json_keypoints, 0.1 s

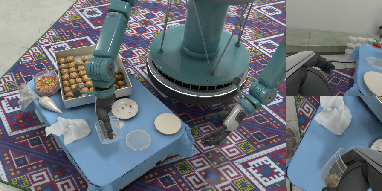R 589 -209 87, 64 49 -59, -48 -35 -80, 30, tips 16 24 124, 21 69 125, 4 70 125. L 428 93 38, 3 -75 -66, -100 -4 0, 95, tips 15 8 124, 21 -102 125, 4 -102 126. Camera 1102 39 851, -67 -18 -72, -28 96 2
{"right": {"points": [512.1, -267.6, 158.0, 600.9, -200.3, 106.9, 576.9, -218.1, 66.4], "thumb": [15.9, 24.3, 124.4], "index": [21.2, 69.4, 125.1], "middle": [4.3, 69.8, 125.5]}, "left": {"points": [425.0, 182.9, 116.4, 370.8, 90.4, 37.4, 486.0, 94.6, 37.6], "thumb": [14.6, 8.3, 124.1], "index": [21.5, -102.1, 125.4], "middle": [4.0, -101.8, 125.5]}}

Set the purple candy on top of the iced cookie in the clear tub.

{"right": {"points": [508.2, -269.3, 151.2, 605.0, -215.5, 101.6, 588.1, -224.8, 71.5], "thumb": [16.2, 30.4, 123.4], "index": [20.4, 66.7, 124.4], "middle": [4.0, 66.0, 124.4]}, "left": {"thumb": [14.6, 8.4, 124.6], "index": [21.5, -102.2, 125.7], "middle": [4.0, -101.2, 125.4]}}
